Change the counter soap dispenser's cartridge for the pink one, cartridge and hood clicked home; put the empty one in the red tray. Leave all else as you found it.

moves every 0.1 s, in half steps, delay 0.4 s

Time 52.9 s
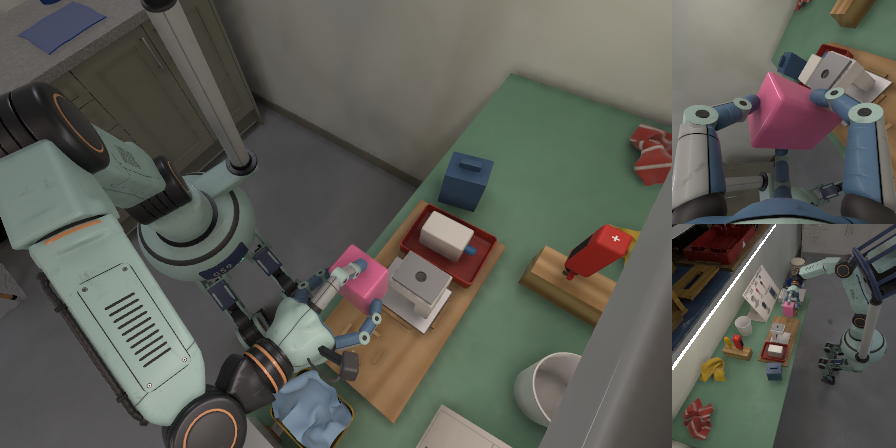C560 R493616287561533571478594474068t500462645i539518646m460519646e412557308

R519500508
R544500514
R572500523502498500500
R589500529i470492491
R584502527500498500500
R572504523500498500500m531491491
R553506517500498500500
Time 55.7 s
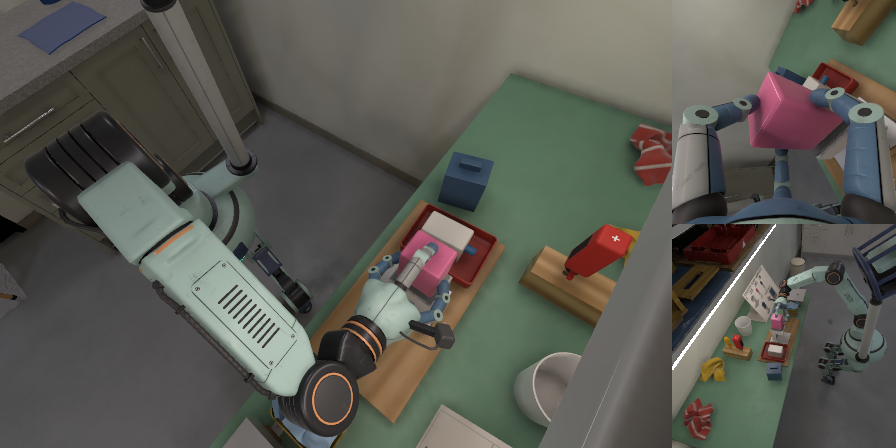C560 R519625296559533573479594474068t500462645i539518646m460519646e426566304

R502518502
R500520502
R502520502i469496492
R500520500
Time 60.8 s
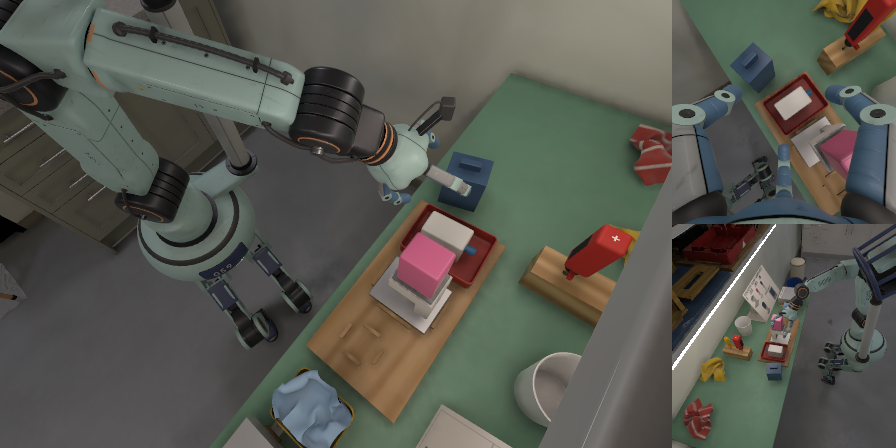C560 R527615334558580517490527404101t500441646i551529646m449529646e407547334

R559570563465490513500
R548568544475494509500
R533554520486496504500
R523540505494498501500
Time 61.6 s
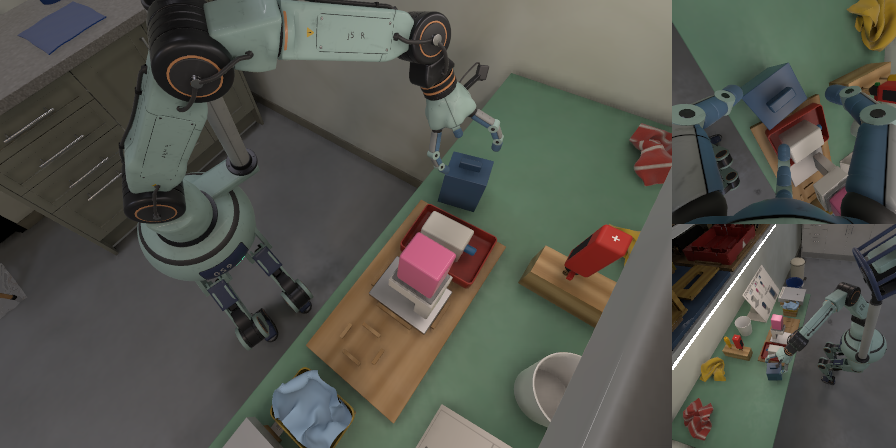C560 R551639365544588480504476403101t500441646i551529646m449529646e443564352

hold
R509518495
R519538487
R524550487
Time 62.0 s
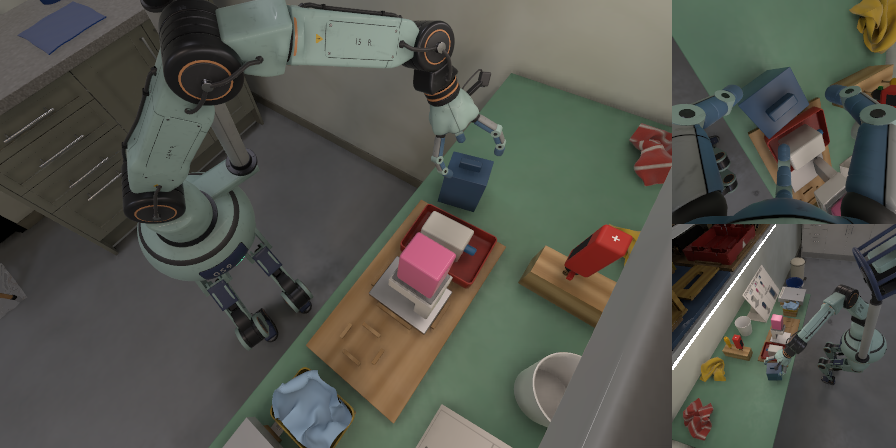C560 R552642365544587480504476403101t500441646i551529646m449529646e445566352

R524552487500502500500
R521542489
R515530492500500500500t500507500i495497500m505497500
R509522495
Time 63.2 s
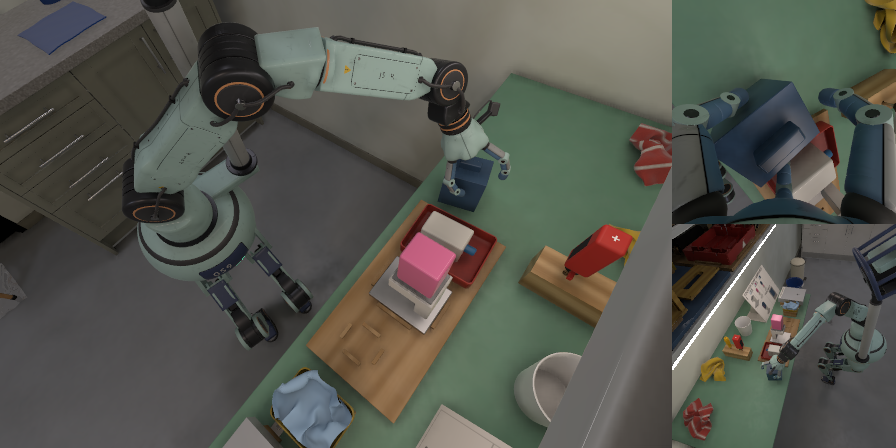C560 R560657361544588479503476403086t500448646i544525646m457525646e454575353

Ri496498501
Ri496498501
Ri496498500
Ri495497500
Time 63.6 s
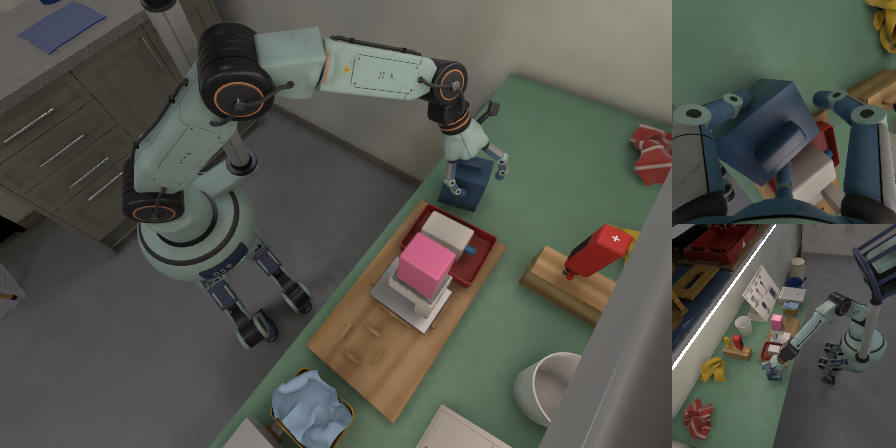C560 R560657361544587479503476403080t500450647i539522646m458525647e454575353

Ri495497500
Ri496497500
Ri495497500
Ri495497500
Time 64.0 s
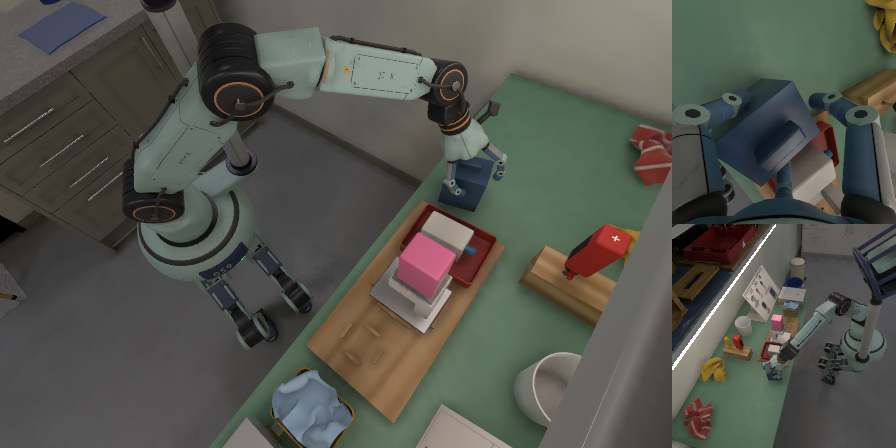C560 R560657361544587479503476403077t500449647i534520647m457525646e454575353

Ri495497500
Rt500513499i486492495m516491498
Rt500526495i472484485m531482491
Rt500536490i464479475m542476482
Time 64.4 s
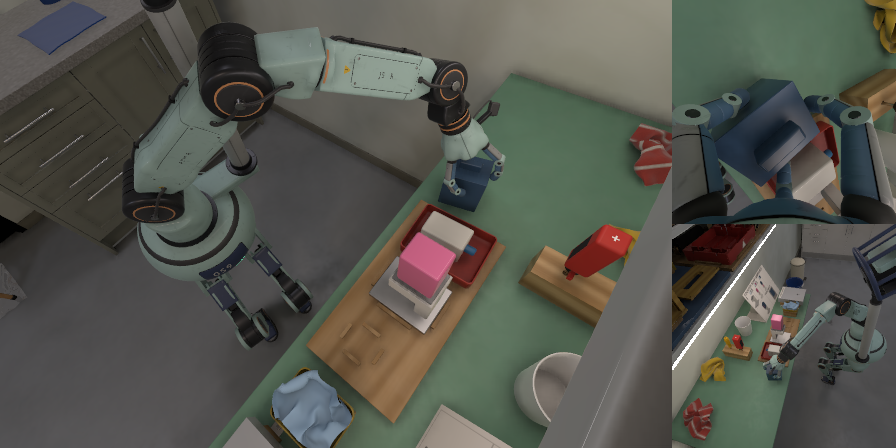C560 R560657361544587479503476403073t500449647i528516647m457525646e454575353

hold
Ri467481477
Ri467481478m540475482
hold
hold
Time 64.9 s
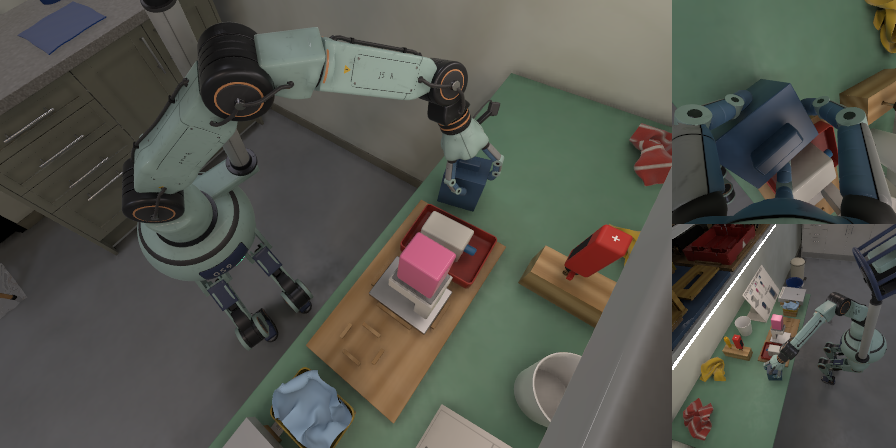C560 R560657361544588480503476403065t500452646i524514645m460524646e454575353

hold
R500480498
R499454494
R492424485500502498500
R485404476500504500500i468482480m539474482
R477394465500506500500
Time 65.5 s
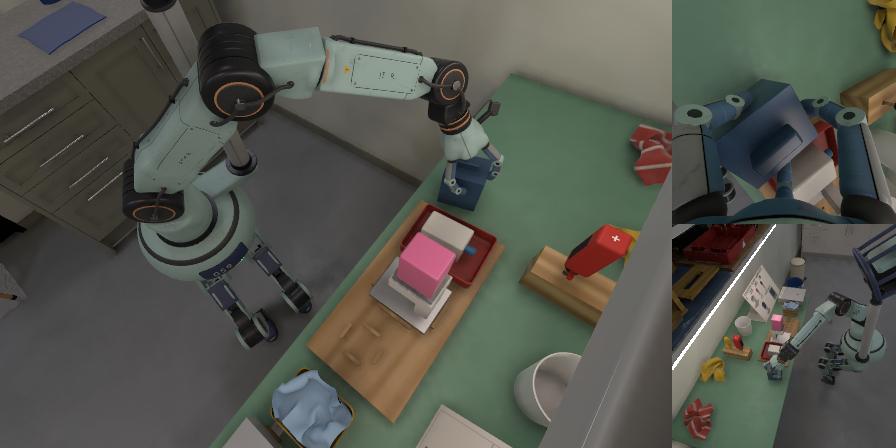C560 R560657361543588480503476403064t500453646i523514645m461524646e454575353

R474396455500506502500
R469398448500506502500
R466402444500506502500
R462406440500508500500
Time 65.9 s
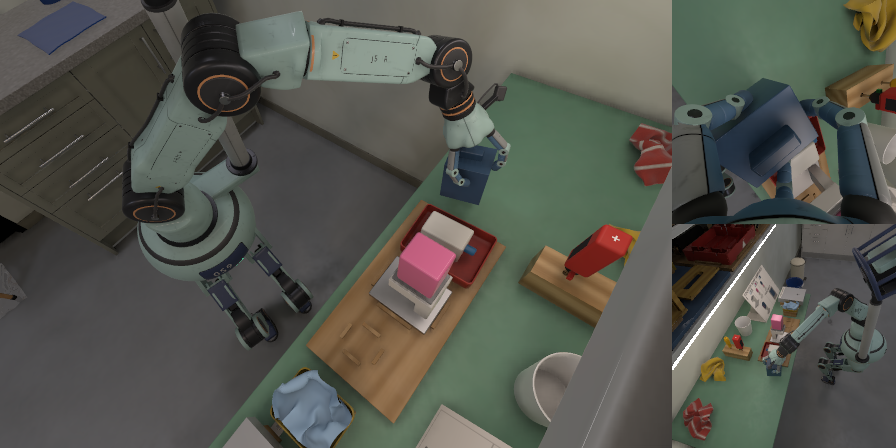C560 R558643358544587479502476403064t500453646i523513645m460524646e449570351

R461412437500508500500
R458416429500508502500
R454422425500508502500
R451430420498508502500
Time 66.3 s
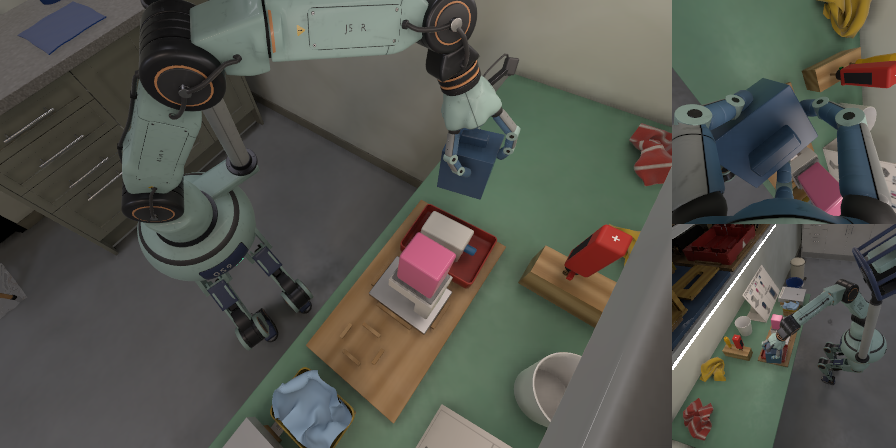C560 R553623348542588478498476403064t500453646i522513645m460523646e440562346

R448438414498508502500i469482481
R446452410500508502500
R443464407500508500500
R443478405500510500500
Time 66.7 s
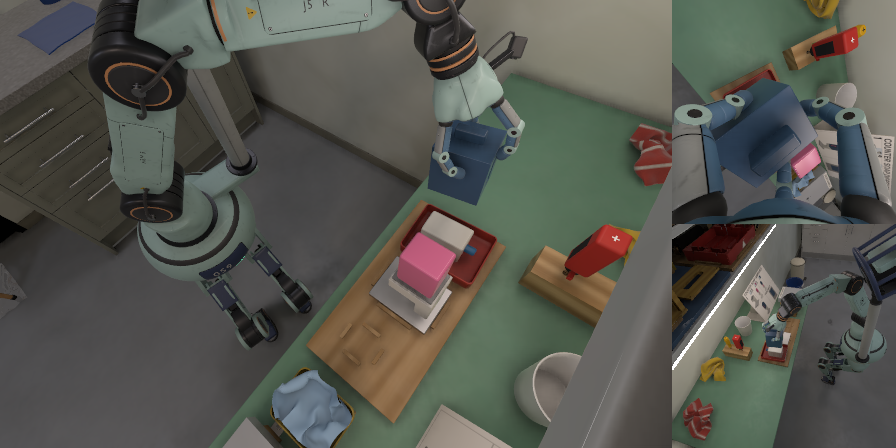C560 R543603332541588476492477403064t500453646i522513645m460523646e431556341

R445490406500510502500
R453498421500508502500i470482481m539473481
R466504442
R476504459498502502500
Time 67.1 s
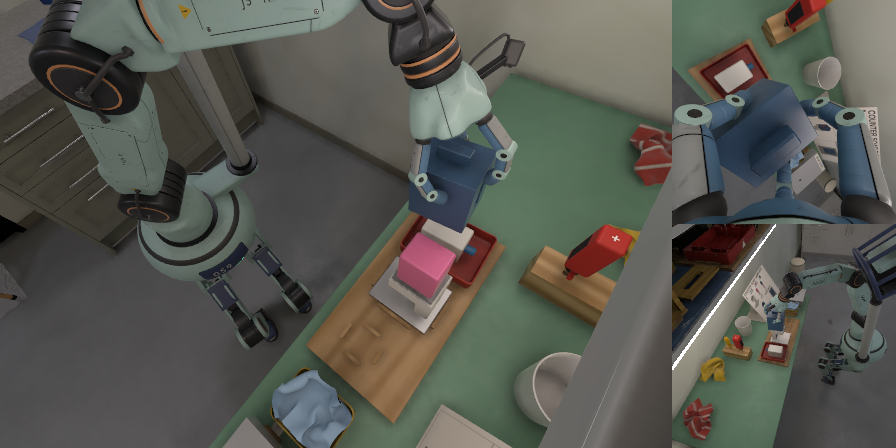C560 R531592313539588473487477404064t500453646i522513645m460523646e422552335

R484502470498502500500
R490500483
hold
hold
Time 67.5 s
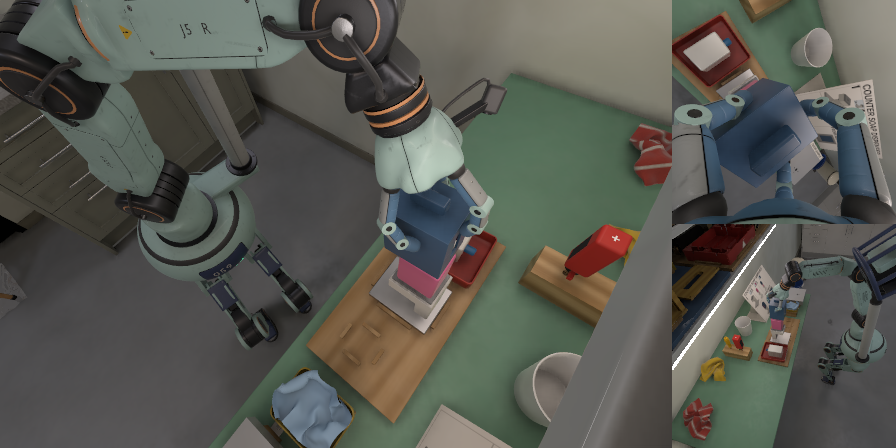C560 R521591296537588472482477404064t500453646i522513645m460523646e415550332

hold
hold
hold
Rt500533490i470482482
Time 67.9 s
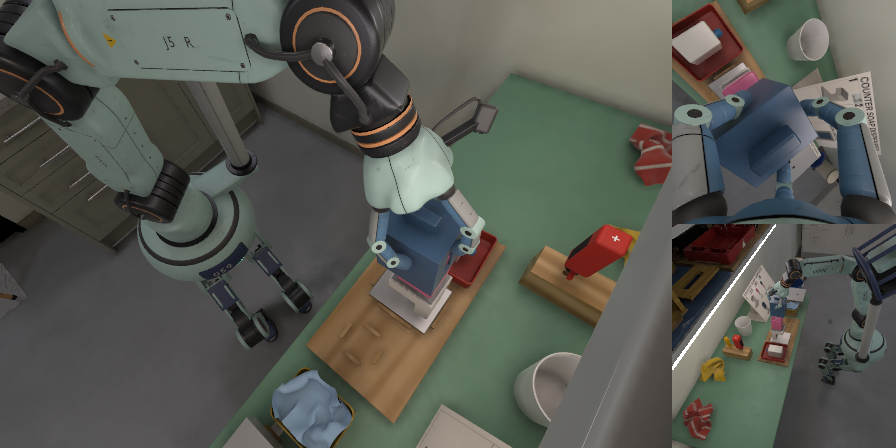C560 R519592291537588471481476405064t500453646i522513645m460523646e413549331

hold
R500500500
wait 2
Ri471483483m538472481
R509502505502500502500
R526510513503500504500
R534522514503502506500
R530534512503502506500
R517550506
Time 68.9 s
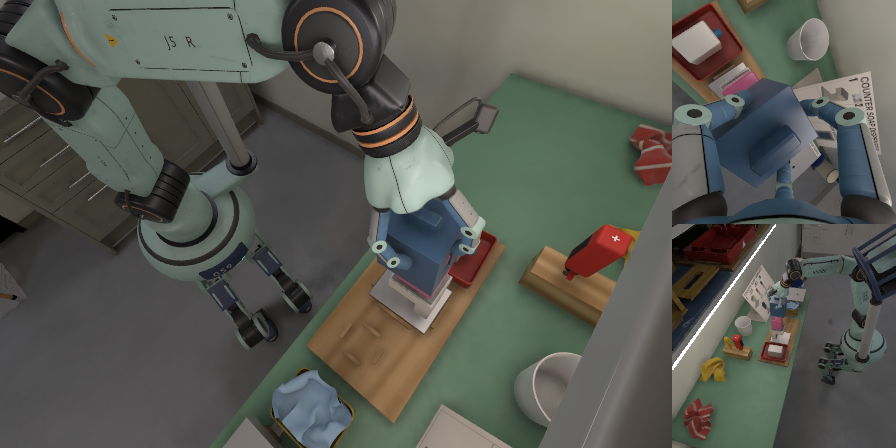C560 R519592291537588471481476405064t500452646i522513645m460523646e413549331

R504572503
R498576500502500500500
R498562500t500534490i472483484m539473481
R498544500
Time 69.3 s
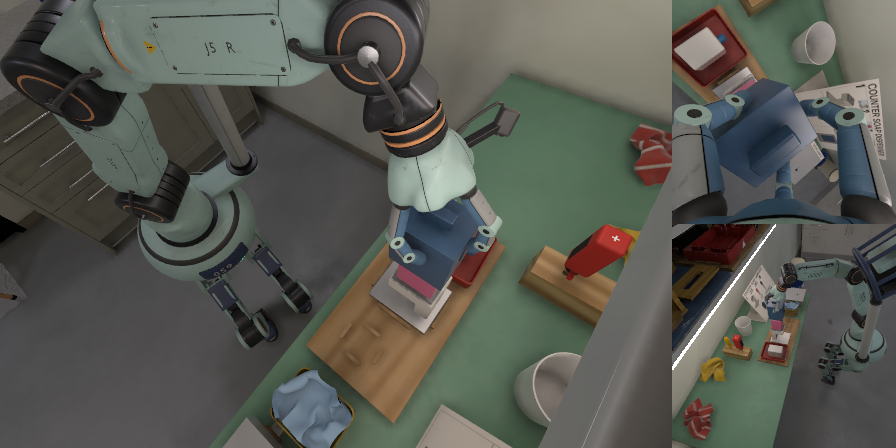C560 R524595294534590472481477404064t500452646i522513645m460523646e420552331

R498532502
R498522500
R500516500
R500514500
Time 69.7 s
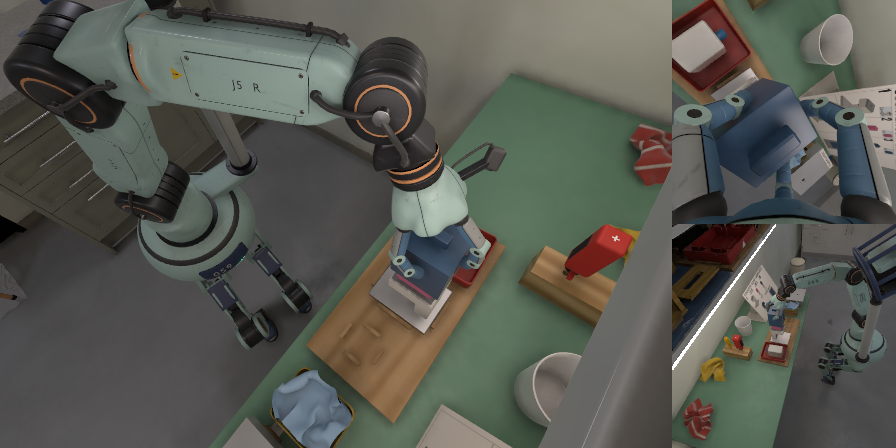C560 R525611294533590473481478404064t500452646i522513645m460523646e420552330

R500512500
R498508500i473483485m539473480
R500504500
R500500500
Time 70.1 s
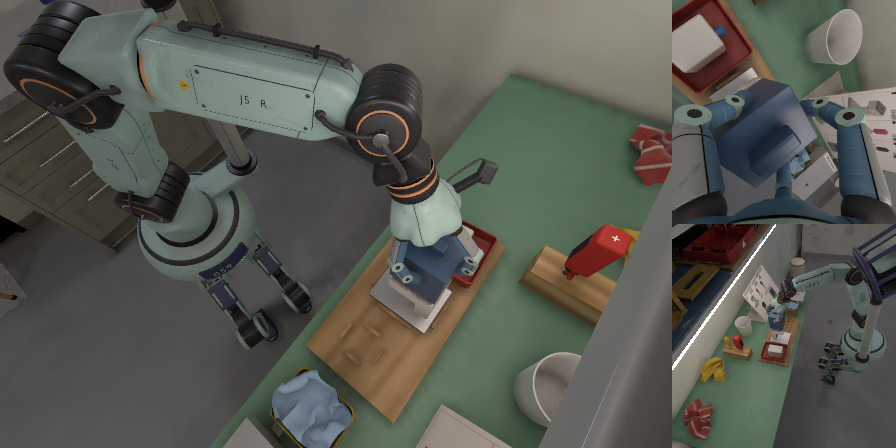C560 R525616294533590473481478404064t500452646i522513645m460523646e420552330

hold
hold
hold
hold
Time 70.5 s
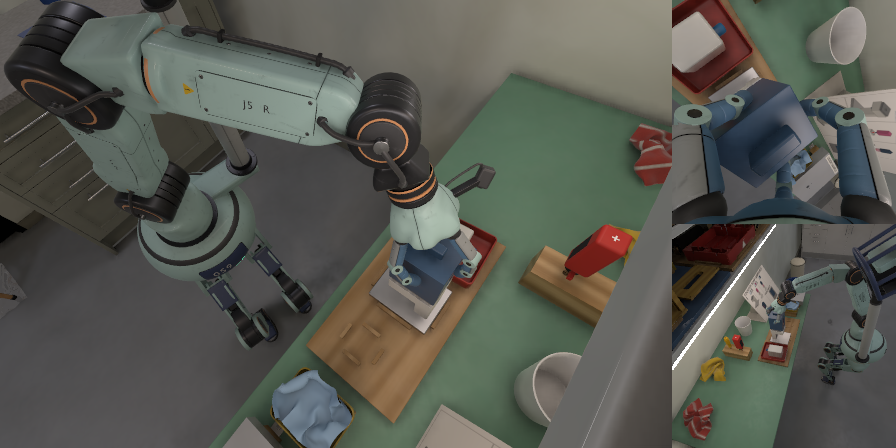C560 R525619294533590473481478404064t500453646i523513645m460523646e421553330

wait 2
R500500502498498500500
R500502502t500534489i473484486m539472480
R500506502
R500510500
R500510500
R500510500
R498510500
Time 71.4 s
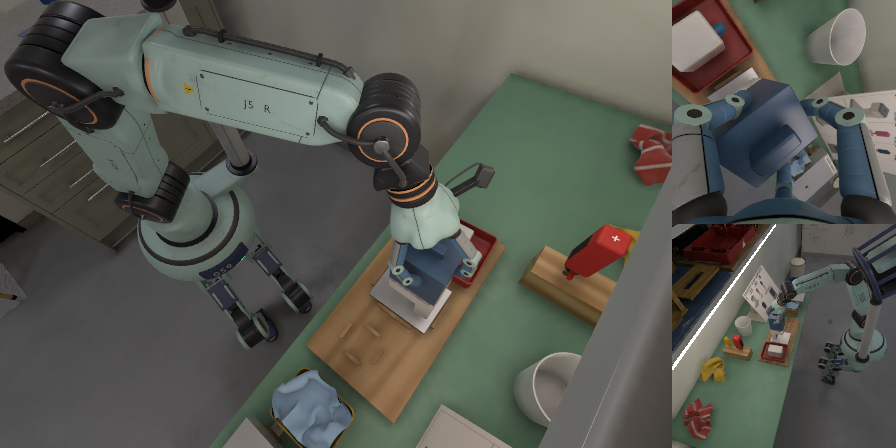C560 R525619294533590472482477404064t500453646i523513645m460523646e421553330

R500514500
R502518498
R502520498
R501522496i472486486m536471481
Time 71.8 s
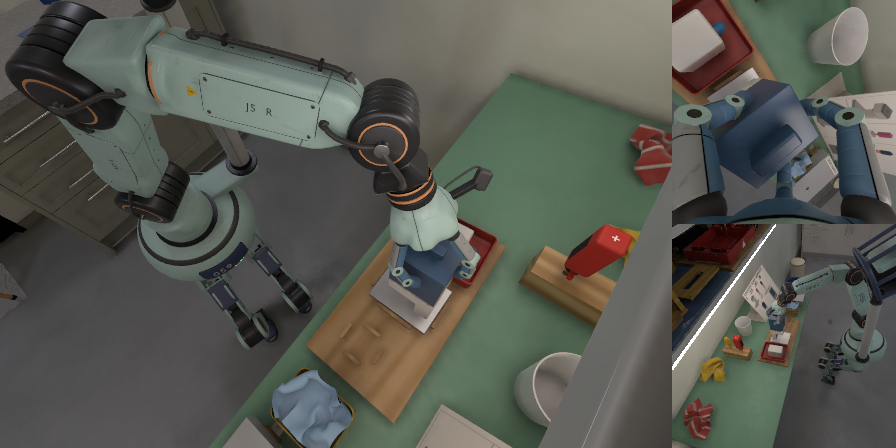C560 R525621295533590472482477404063t500453646i523513645m461524646e421553330

R501526496t500534490m534471482
R501530494t500533491i466482477m537476485
R500524498
R500528498
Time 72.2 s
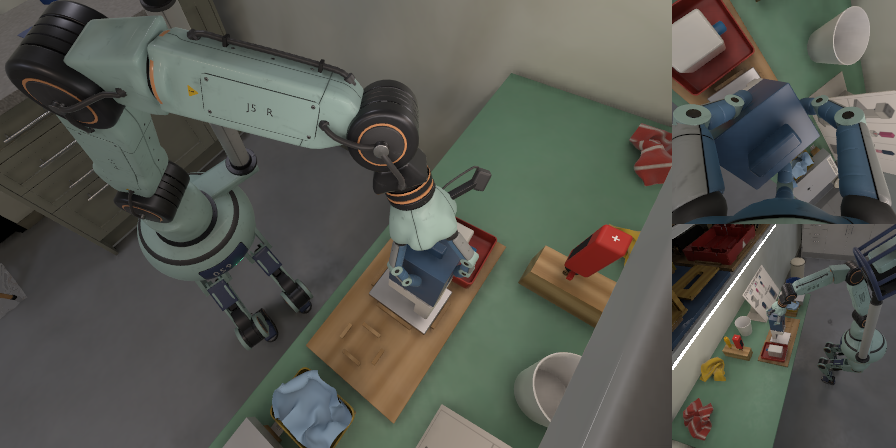C560 R525622295533590472481477404063t500452646i524512645m463524645e421553330

R502530498
R502534498
R502500498500498502500
hold
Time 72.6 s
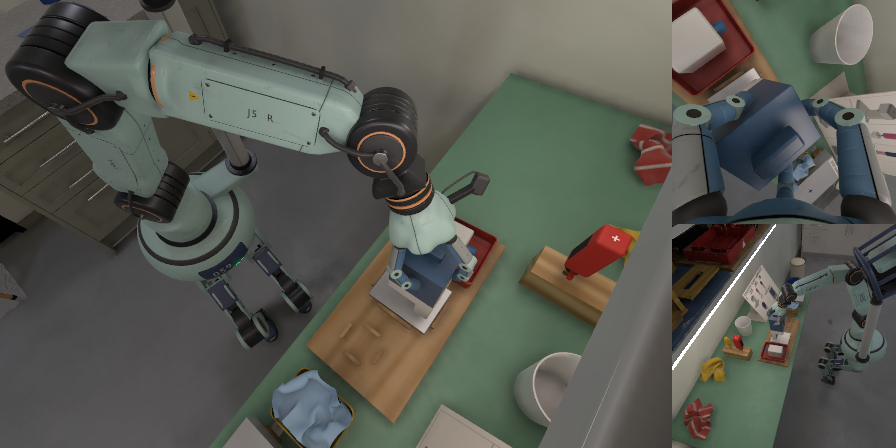C560 R525623294534590473481478404063t500454645i523514646m462526645e421553330

hold
Ri469481478m539475483
R502504500
R502504500498500498500
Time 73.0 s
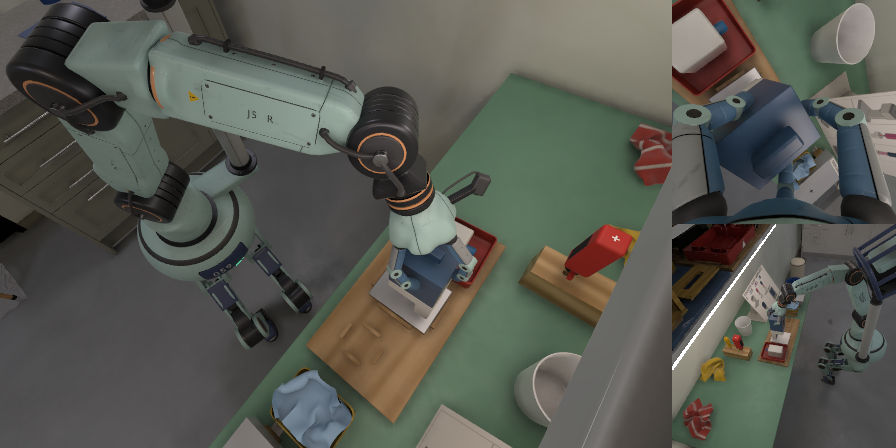C560 R525623294533591474481479404063t500454645i522514645m461526645e421553330

R502502500496498499500
R502498500
R502494500
hold
hold
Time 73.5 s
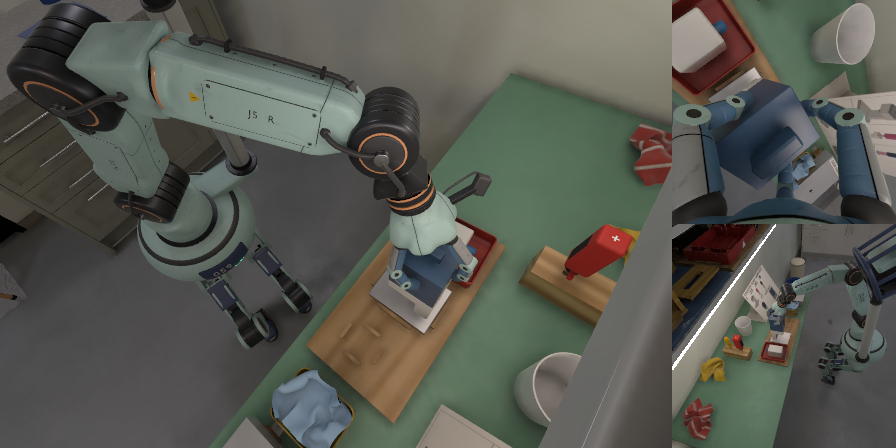C560 R525623294533591474481479404063t500454645i522514645m461525645e421553330

R500496500498500498500m540476483
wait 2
Rt500518497i481488490m524486494
Rt500502500i498499499m503499500
Rt500498500i502501500m499501500
Rt500497500i503502500m497502500
Rt500492500i512507500m493503500
Rt500486500i526514500m487505500
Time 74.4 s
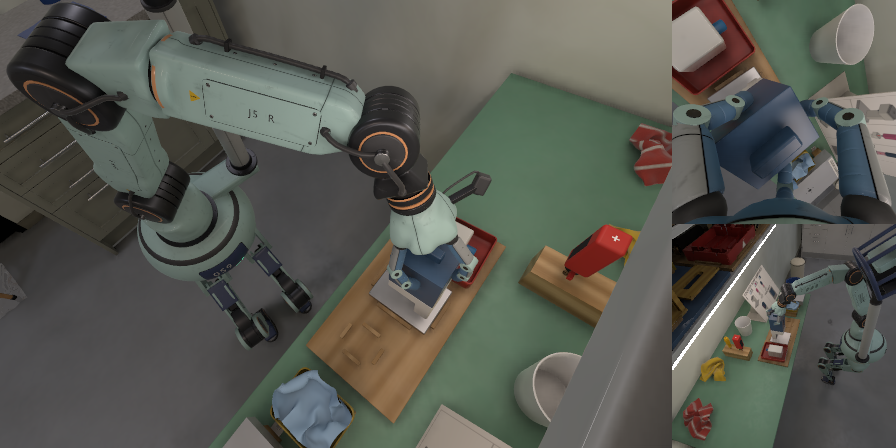C560 R525623294533591473482478404064t500453645i522514646m461525646e421553330

Rt500491501i522512501m491503501
Rt500500501m499500501
Ri505502500
Rm503498500
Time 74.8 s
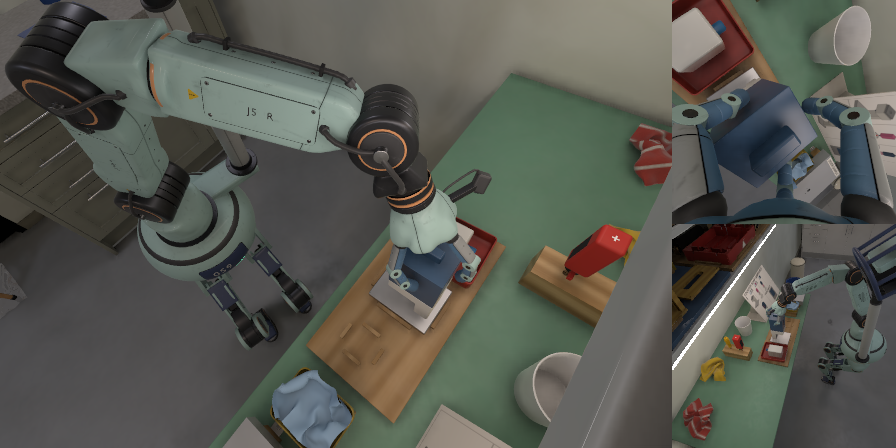C560 R525622294534590473482478404078t500447646i529518646m455528646e421553330

hold
hold
R495482505
R485462512
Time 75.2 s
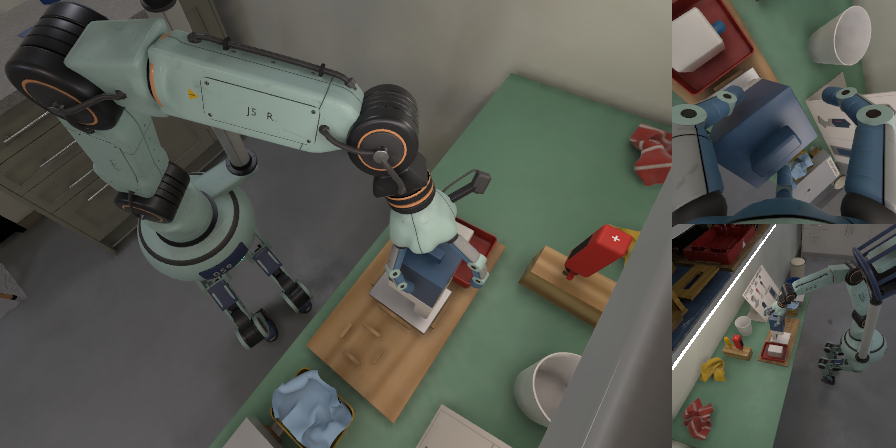C560 R525622294534590473482478404096t500444647i548528647m451529647e421553330

R478446519
R473440524
R456432536
R442430548
R440434548
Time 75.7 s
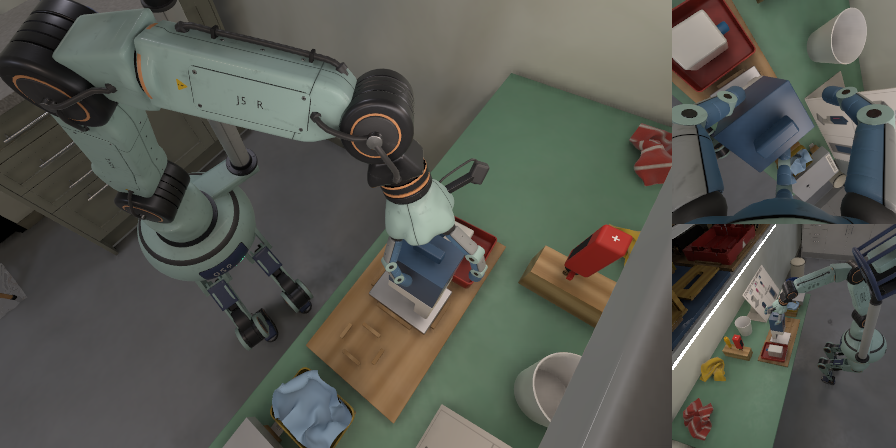C560 R524619295534590473482478404096t500444647i548528647m452528647e419552331

R447444543
R462460533
R475472522
R487484510
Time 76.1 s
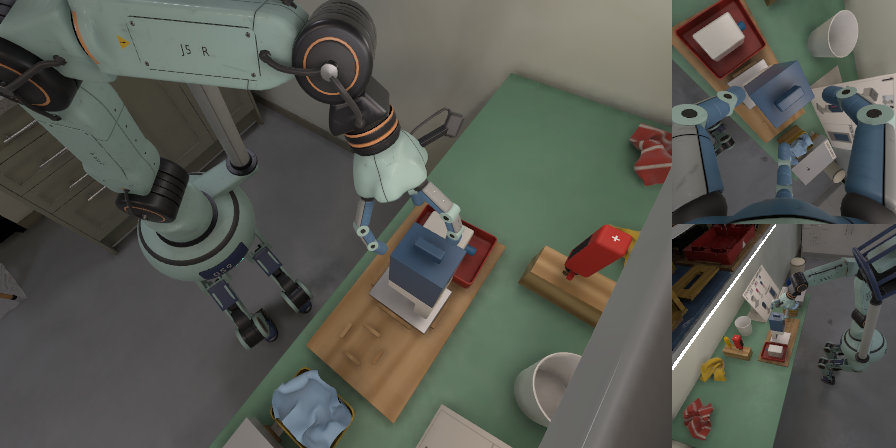C560 R513603304534590472482477404096t500444647i548528647m452528647e408547334

hold
hold
hold
hold
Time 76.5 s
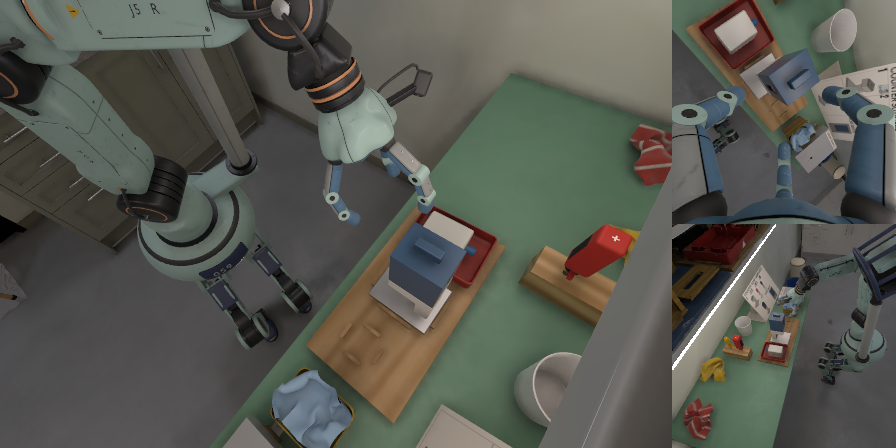C560 R505595310534590473482478404096t500444647i548528647m452528647e399545335

hold
hold
hold
hold
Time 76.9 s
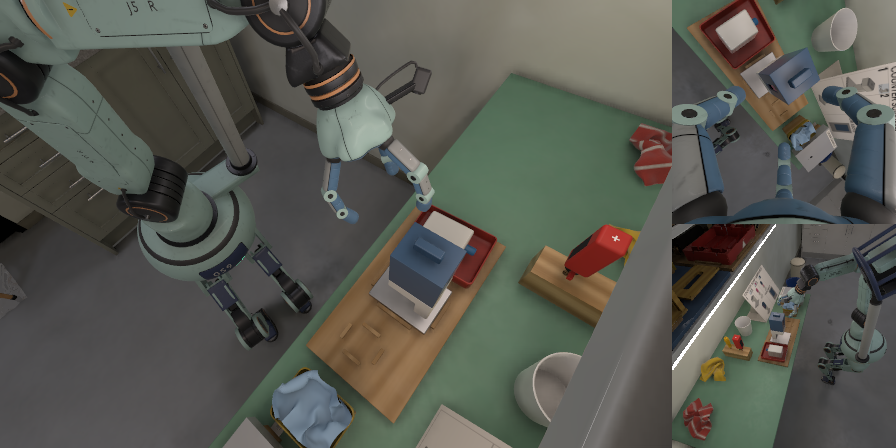C560 R505594311534590473482478404096t500444647i548528647m452528647e398545335

hold
hold
hold
hold
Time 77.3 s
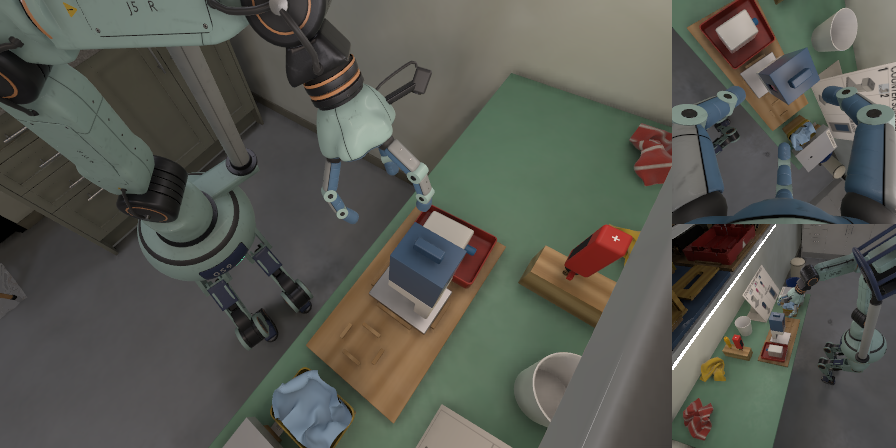C560 R505594311534590473482478404096t500444647i548528647m452528647e398545335

hold
hold
hold
hold
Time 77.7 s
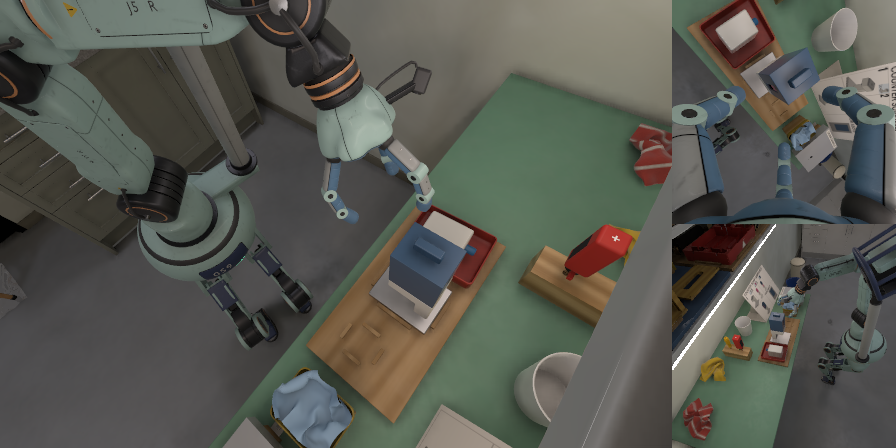C560 R505594311534590473482478404096t500444647i548528647m452528647e398545335

done
